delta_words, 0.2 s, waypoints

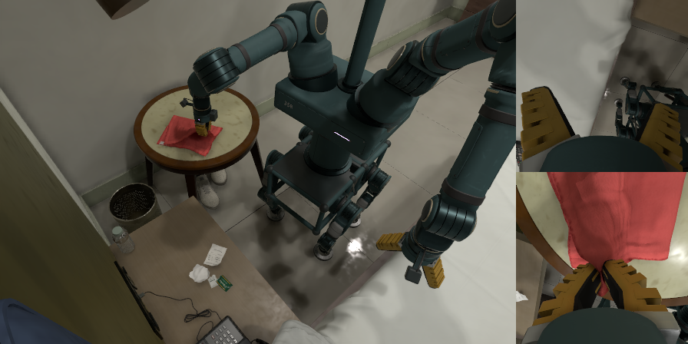R -196 874 941, -2 100 -6, 30 6 95, 2. L 350 674 299, 0 100 0, -72 0 69, 87. Camera 1455, 2 77 64, 100 -2 0

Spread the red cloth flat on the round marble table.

R right 11 up 31 away 35 tipnear 5 tipleft 1 open 1 L right 0 open 1
